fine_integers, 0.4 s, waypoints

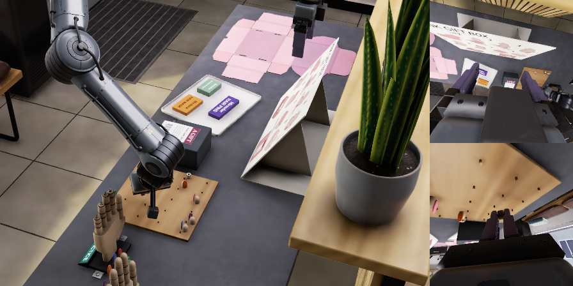R 281 -404 57, -35 45 -82, -79 -62 0, 15. L 575 -54 377, 0 0 -100, 0 -100 0, 94. Base. Camera 821 -1441 1163, -25 73 -63, 94 35 3
28137,-40423,5703,-24862,12097,7834,1482,57490,-5436,37661,-31415,-3,-10,9400,0,0,0

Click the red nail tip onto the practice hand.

26829,-40144,4422,-23549,11629,9782,40,57515,-5401,37656,-31417,-2,-4,9400,-1,1,-1
